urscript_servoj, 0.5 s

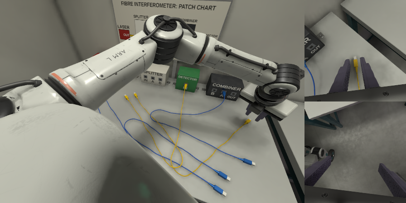R joints 30 122 -23 100 119 -96 -3, 283 -543 233, 0 0 -100, 0 -100 0, 128. L joints 99 7 -110 71 79 -58 60, 645 -12 57, 49 -10 -86, -20 -98 0, 27. Torso joints 362. Base. Head 45 45. Camera 127 57 453, 50 50 -71, 71 -71 0
servoj([0.5232, 2.1318, -0.3948, 1.7412, 2.0793, -1.6693, -0.0582]) # right
rq_move(0) # right
servoj([1.7315, 0.1182, -1.9154, 1.2348, 1.3714, -1.0070, 1.0421]) # left
rq_move(201) # left
set_torso([0.362])
set_base([0.000, 0.000, 0.0000])
set_head([0.7869, 0.7870])

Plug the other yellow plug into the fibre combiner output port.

servoj([1.6657, 0.1081, -1.9385, 1.2151, 1.3136, -0.9645, 1.0689]) # left
